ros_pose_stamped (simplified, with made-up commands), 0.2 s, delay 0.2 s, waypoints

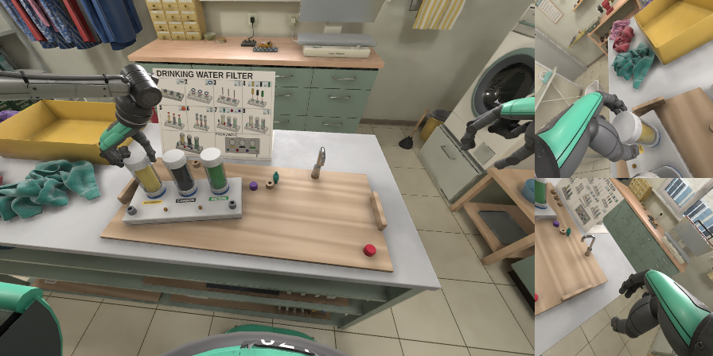R 459 -376 1131, 2 1 -100, 86 50 2, 44, tips 15 17 124, 24 76 125, 7 76 126, -10 40 66, -21 39 60. L 458 410 1029, 1 0 -100, 24 -97 0, 64, tips 15 -7 125, 24 -87 125, 6 -87 125, -10 -41 62, -22 -40 55. Base. Head 7 45. Camera 99 10 1394, 67 9 -73, 12 -99 -1
right_pose: {position: {x: 0.4585, y: -0.3762, z: 1.1307}, orientation: {x: 0.498, y: 0.867, z: 0.008, w: 0.007}}
right_gripper: {position: 0.0444}
right_thumb: {thumb_x: 0.0149, thumb_y: 0.0168, thumb_z: 0.1242}
right_index: {index_x: 0.0237, index_y: 0.0761, index_z: 0.1251}
right_middle: {middle_x: 0.0065, middle_y: 0.0763, middle_z: 0.1256}
right_ring: {ring_x: -0.0099, ring_y: 0.0402, ring_z: 0.0659}
right_little: {little_x: -0.0211, little_y: 0.0394, little_z: 0.0595}
left_pose: {position: {x: 0.4584, y: 0.4101, z: 1.0288}, orientation: {x: 0.993, y: 0.122, z: 0.003, w: 0.000}}
left_gripper: {position: 0.0644}
left_thumb: {thumb_x: 0.0153, thumb_y: -0.0071, thumb_z: 0.1247}
left_index: {index_x: 0.0236, index_y: -0.0865, index_z: 0.1253}
left_middle: {middle_x: 0.0058, middle_y: -0.0865, middle_z: 0.1254}
left_ring: {ring_x: -0.0096, ring_y: -0.0409, ring_z: 0.0616}
left_little: {little_x: -0.0221, little_y: -0.0398, little_z: 0.0550}
base: {forward: 0.0000, left: 0.0000, turn_left: 0.000}
head: {pan: 0.125, tilt: 0.784}

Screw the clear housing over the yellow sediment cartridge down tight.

right_pose: {position: {x: 0.4583, y: -0.3764, z: 1.1310}, orientation: {x: 0.498, y: 0.867, z: 0.008, w: 0.007}}
right_gripper: {position: 0.0454}
right_thumb: {thumb_x: 0.0152, thumb_y: 0.0163, thumb_z: 0.1238}
right_middle: {middle_x: 0.0065, middle_y: 0.0762, middle_z: 0.1256}
right_ring: {ring_x: -0.0100, ring_y: 0.0403, ring_z: 0.0659}
right_little: {little_x: -0.0216, little_y: 0.0386, little_z: 0.0596}
left_pose: {position: {x: 0.4583, y: 0.4113, z: 1.0291}, orientation: {x: 0.917, y: 0.398, z: 0.004, w: 0.000}}
left_gripper: {position: 0.0647}
left_thumb: {thumb_x: 0.0153, thumb_y: -0.0066, thumb_z: 0.1246}
left_index: {index_x: 0.0236, index_y: -0.0870, index_z: 0.1253}
left_middle: {middle_x: 0.0058, middle_y: -0.0871, middle_z: 0.1254}
left_ring: {ring_x: -0.0096, ring_y: -0.0409, ring_z: 0.0638}
left_little: {little_x: -0.0209, little_y: -0.0395, little_z: 0.0583}
base: {forward: 0.0000, left: -0.0003, turn_left: 0.000}
head: {pan: 0.134, tilt: 0.780}
